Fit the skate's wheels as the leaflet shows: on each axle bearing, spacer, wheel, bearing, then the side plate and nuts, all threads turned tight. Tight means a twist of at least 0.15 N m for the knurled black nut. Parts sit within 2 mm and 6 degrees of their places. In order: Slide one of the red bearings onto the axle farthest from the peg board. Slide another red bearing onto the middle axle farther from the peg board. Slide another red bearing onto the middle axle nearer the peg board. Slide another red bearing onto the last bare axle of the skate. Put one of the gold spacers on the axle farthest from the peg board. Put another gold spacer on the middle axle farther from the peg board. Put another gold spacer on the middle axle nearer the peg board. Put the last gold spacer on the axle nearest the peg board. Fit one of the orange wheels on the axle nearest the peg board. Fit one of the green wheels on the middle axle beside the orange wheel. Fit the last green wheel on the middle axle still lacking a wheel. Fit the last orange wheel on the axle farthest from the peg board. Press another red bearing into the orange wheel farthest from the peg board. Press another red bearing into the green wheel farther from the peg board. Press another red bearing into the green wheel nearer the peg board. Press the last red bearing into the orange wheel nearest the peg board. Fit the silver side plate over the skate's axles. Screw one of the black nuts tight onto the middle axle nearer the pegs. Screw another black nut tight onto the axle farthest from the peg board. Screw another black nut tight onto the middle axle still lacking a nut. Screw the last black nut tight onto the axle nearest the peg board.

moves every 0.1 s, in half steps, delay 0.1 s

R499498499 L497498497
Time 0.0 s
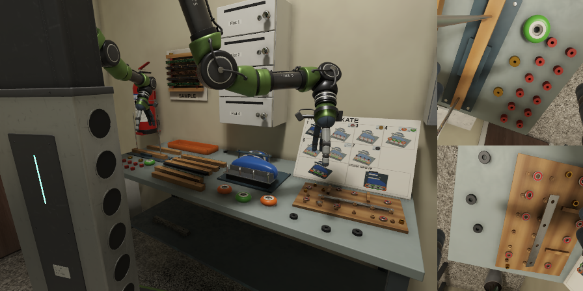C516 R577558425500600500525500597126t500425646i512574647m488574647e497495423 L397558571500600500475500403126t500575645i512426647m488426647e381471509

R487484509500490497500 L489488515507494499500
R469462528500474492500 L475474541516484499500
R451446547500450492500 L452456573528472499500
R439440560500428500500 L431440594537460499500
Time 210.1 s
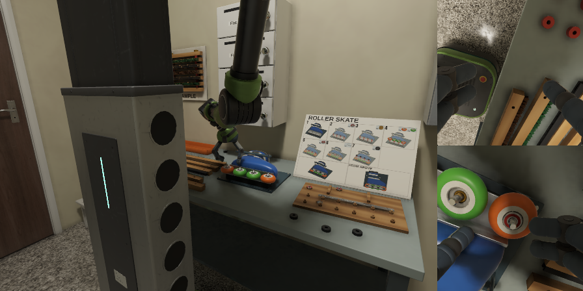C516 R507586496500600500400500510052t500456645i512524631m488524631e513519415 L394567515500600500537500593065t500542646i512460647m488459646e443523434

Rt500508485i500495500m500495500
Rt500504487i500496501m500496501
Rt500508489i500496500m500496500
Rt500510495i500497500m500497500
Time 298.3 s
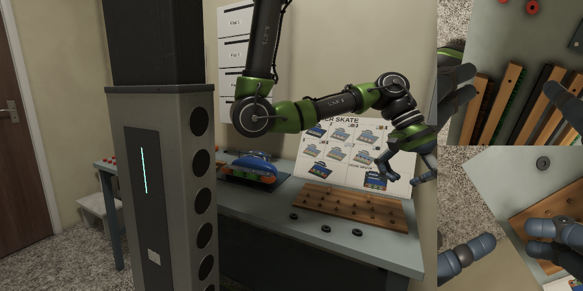C516 R613567387501600500448500585024t500479629i512520631m488520631e519523400 L409567532501600500537499593065t500542646i512460647m488459646e459523451

hold
hold
hold
hold
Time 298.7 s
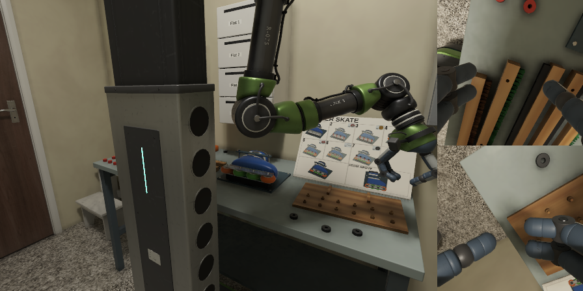C516 R615567389500600500448501585024t500479629i512520631m488520631e520523400 L411568533500600500538500593065t500542646i512460647m488459646e458523451

hold
hold
hold
L505502504t500499500i500501500
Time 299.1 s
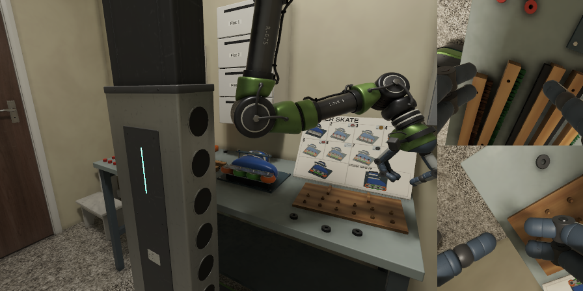C516 R615567388501600500448501585024t500479629i512520631m488520631e520523400 L410567533500600500538500593065t500542646i512460647m488459646e458523451

L524514518500502500500t500491500i500509500m500509501
L552528535500506500500t500488500i500512500m500512501
L586540559500514500500t500488500i500512500m500512501
L612544578500522500500t500489500i500511500m500512500
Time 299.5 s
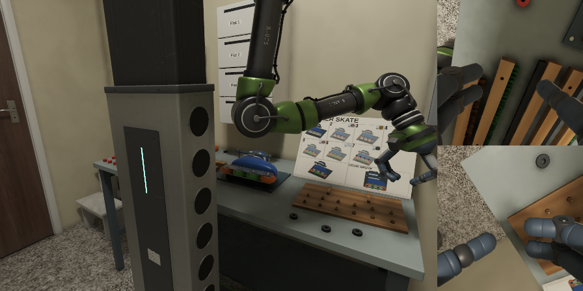C516 R615567388501600500448501585024t500479629i512520631m488520631e520523400 L417571538500600499540500591045t500531646i512469647m488469647e456523450

L629542592500528500500t500490497i500508498m500508498
L637536595501530498500t500497500i500503500m500504500
L640530598501532498500t500491497i500507498m500508498
L640528598501532498500t500482494i500514496m500515496
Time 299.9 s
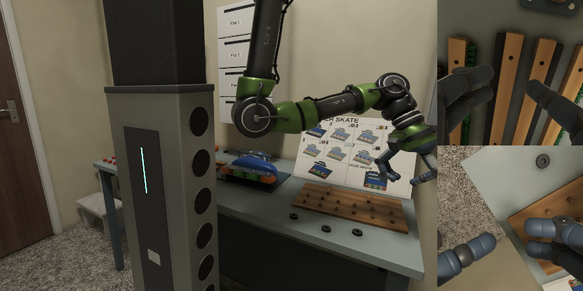C516 R615567388501600500448501585024t500479629i512520631m488520631e520523400 L440578554499600499555501583029t500523645i512476646m488477646e449524455

L640526598501532498500t500497499i500503499m500503499
L640526598501532498500t500507503i500496502m500495502
L640526598501532498500
L640528598501534498500
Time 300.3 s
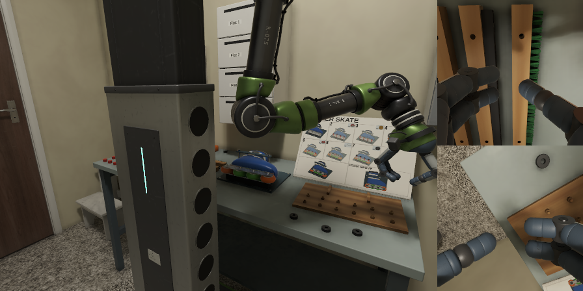C516 R615567389501600500448501585024t500479629i512520631m488520631e520523400 L463583570499600499570502572026t500522645i512479646m488479646e447524472

L637534598501532498500m500498500
L632540594503530497500t500501500
L614546579503522497500
L588546560501514498500
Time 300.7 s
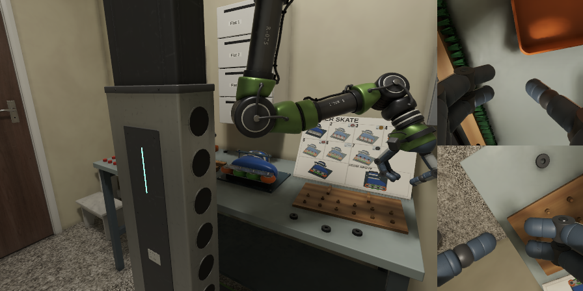C516 R615567389501600500448501585024t500479629i512520631m488520631e520523400 L484589585499600499580502559030t500524646i512477647m488477647e452522488

L552532535501506498500
L523516516
hold
L500498500
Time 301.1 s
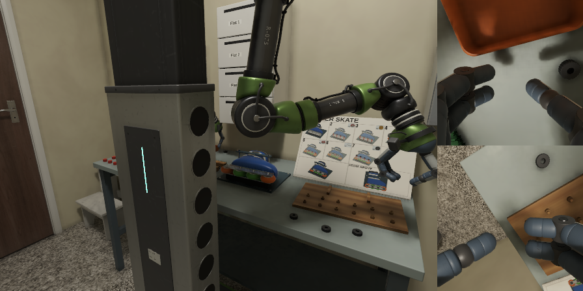C516 R615567389501600500448501585024t500479629i512520631m488520631e520523400 L493595591499600499583501556030t500524646i512477647m488477647e457517500

hold
hold
hold
L499498502
hold
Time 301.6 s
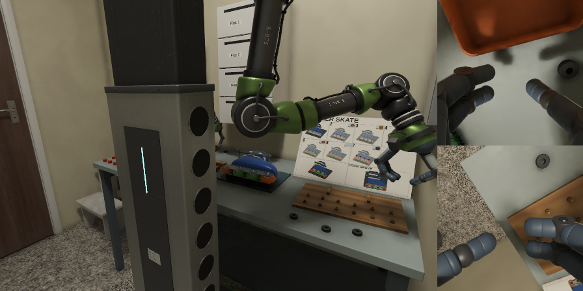C516 R615567389501600500448501585024t500479629i512520631m488520631e520523400 L493595591499600499583501556030t500524646i512477647m488477647e457517500

hold
hold
L498490499
L498478499
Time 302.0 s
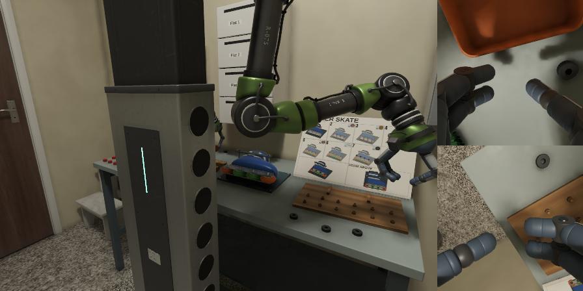C516 R615567389501600500448501585024t500479629i512520631m488520631e520523400 L493594591500600499583501556030t500524646i512477647m488477647e457517501

L498460499
L500446497
L500436497
L500434497
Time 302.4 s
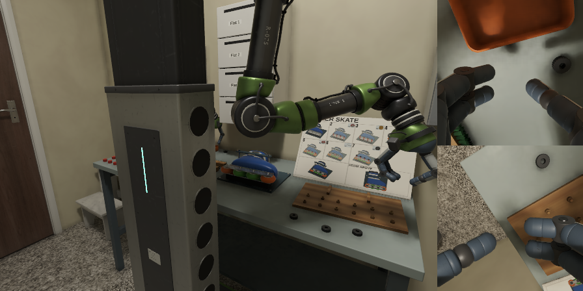C516 R615567389501600500448501585024t500479629i512520631m488520631e520523400 L493588591500600500583501556030t500524646i512477647m488477647e456518499

L498452499
L498474499
hold
hold
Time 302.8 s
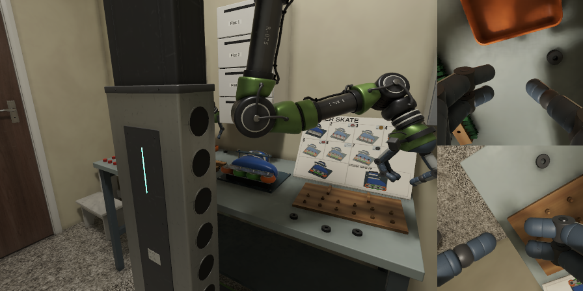C516 R615567388501600500448501585024t500479629i512520631m488520631e520523400 L493581591500600500583501556030t500524646i512477647m488477647e456518498

hold
B500501500
B500509500
B500524500
B500538500
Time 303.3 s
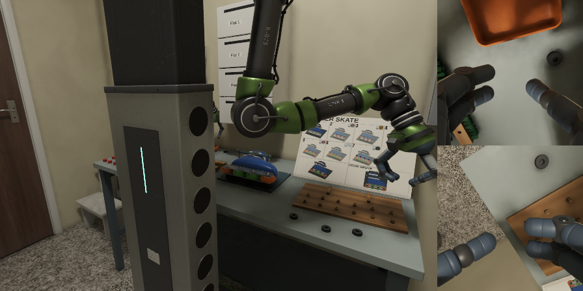C516 R614568389500600500448500585024t500479629i512520631m488520631e519523400 L492580592499600500583501556030t500524646i512477647m488477647e455518499

B500545501
B500541501
L497500500 B500528500
hold
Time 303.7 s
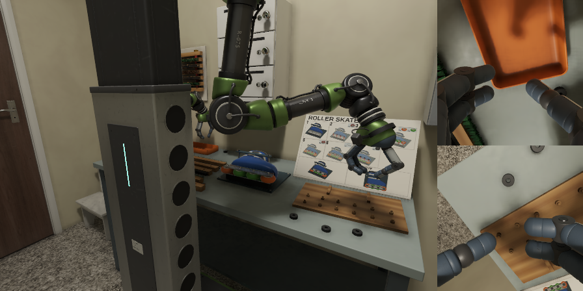C516 R598566401501600499448501585024t500479629i512520631m488520631e505523410 L476581603500600499583500556030t500524646i512477647m488477647e442518508

hold
hold
hold
hold
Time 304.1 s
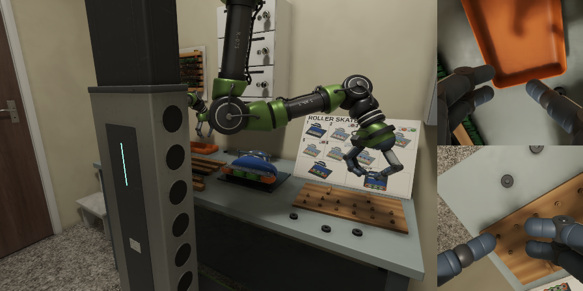C516 R600568399500600500448500585024t500479629i512520631m488520631e504523411 L478580601499600500583501556030t500524646i512477647m488477647e440518509

hold
hold
hold
hold
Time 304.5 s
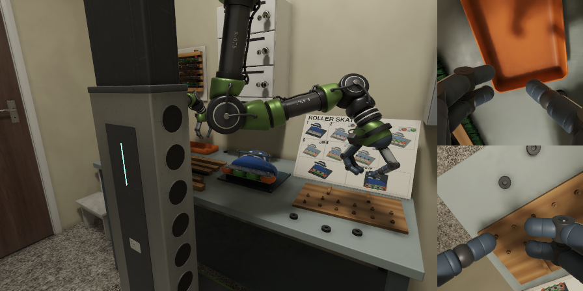C516 R598567400501600499448501585024t500479629i512520631m488520631e504523411 L476581603500600499583501556030t500524646i512477647m488477647e440518510

hold
hold
hold
L519492493499500502500t500502500i500498500m500498500
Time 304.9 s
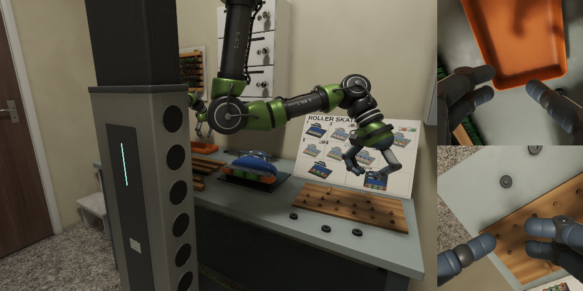C516 R599567400500600500448500585024t500479629i512520631m488520631e504523411 L477580602499600500583501556030t500524646i512477647m488477647e440518510

L546488486496498505500t500510500i500489500m500489500
L580494476493496512500t500519500i500481500m500481500
L597510471490494515500t500520500i500480500m500480500
L591528472490494515500
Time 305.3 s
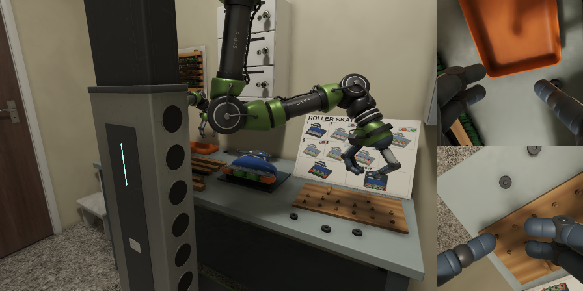C516 R598567400501600500448501585024t500479629i512520631m488520631e504523411 L485580600495600497582506557054t500536646i512465647m488465647e442517510

L572540479491496514500
L546542486492496509500
L526538491495498506500
L514534493496498505500
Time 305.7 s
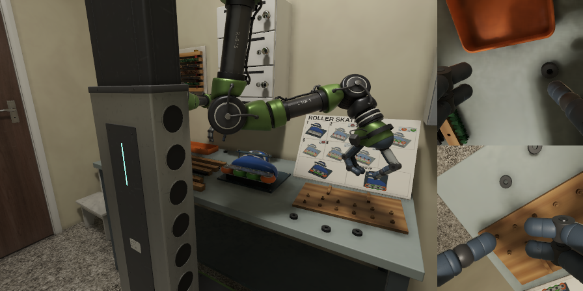C516 R599567400500600500448501585024t500479629i512520631m488520631e504523411 L497587596487599490579516559074t500546646i512455647m488455647e451513516

L508530496
L505522497
hold
hold
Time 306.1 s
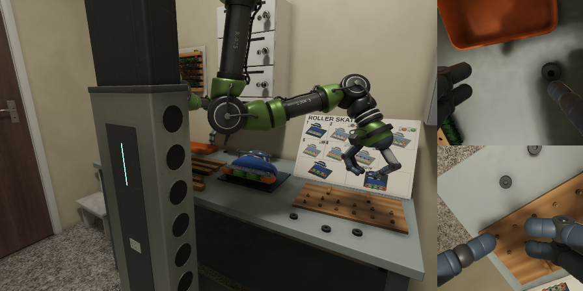C516 R599567400501600500448501585024t500479629i512520631m488520631e504523411 L498591596486598489579518559074t500547646i512455647m488455647e453512517

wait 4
L498498499
hold
hold
L498516496
L499534494
L501546496
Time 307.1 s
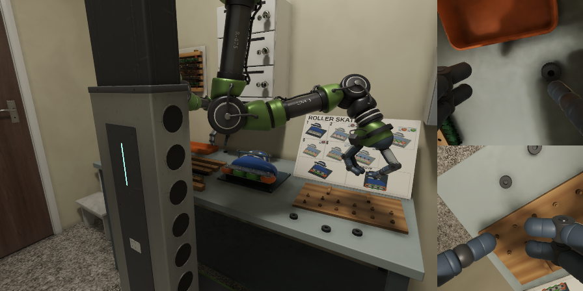C516 R599567400501600500448501585024t500479629i512520631m488520631e504523411 L498593596486598490579517559074t500547646i512455647m488455647e453512518

L501542498
L498532499
L497524497
L495512493
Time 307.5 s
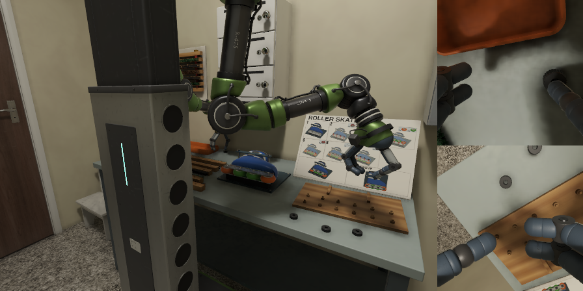C516 R599567400501600500448501585024t500479629i512520631m488520631e504523411 L498600595486598489579518559074t500546646i512455647m488455647e454510520

L490508487
L486508483
L485506480
hold
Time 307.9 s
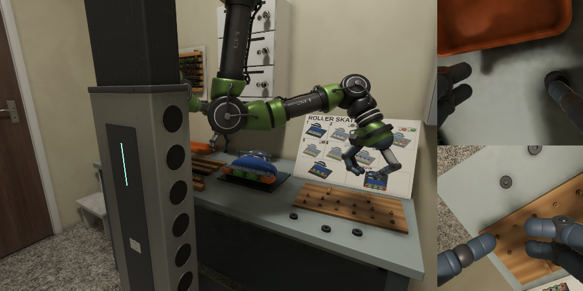C516 R598567400501600500448500585024t500479629i512520631m488520631e504523411 L498600595487599491579516559075t500547645i512455647m488455647e453511518

L492504488
L495494493
L497480495t500499500
L497464497
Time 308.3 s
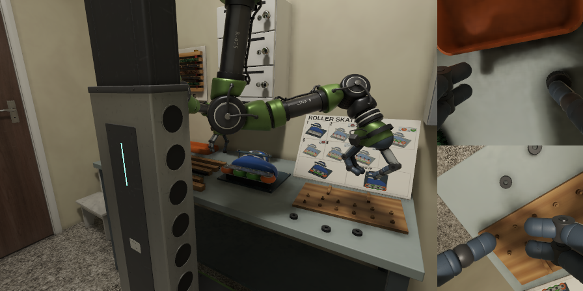C516 R599567400500600500448501585024t500479629i512520631m488520631e504523411 L497600593487599490579516559075t500547646i512455647m488455647e452513516

L498456499
L497466497
hold
hold
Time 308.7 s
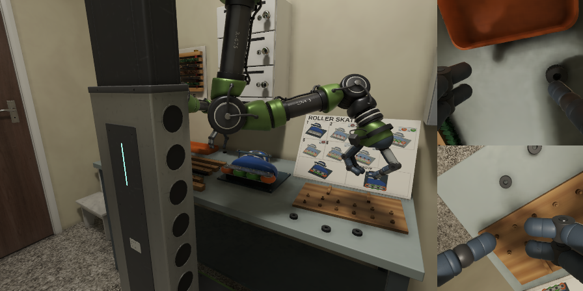C516 R599567400501600500448501585024t500479629i512520631m488520631e504523411 L497594593486599490579517559074t500547645i512455647m488455647e451514514

hold
L500498500
hold
hold
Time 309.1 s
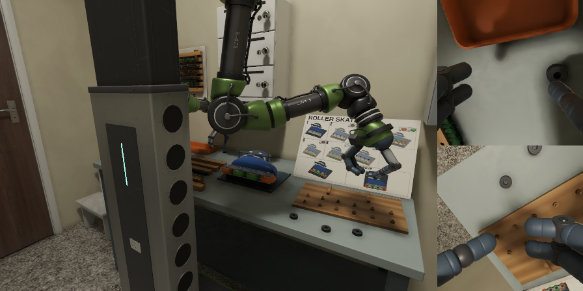C516 R599567400501600500448501585024t500479629i512520631m488520631e504523411 L496594593486598490579517559074t500547645i512455647m488455647e451514514

L495496496503500497500t500492500i500508500m500508500
L492496494504502495500t500488500i500511500m500512500
L488496493508504491500t500488500i500511500m500512500
L486498491509504486500t500488500i500512500m500512500
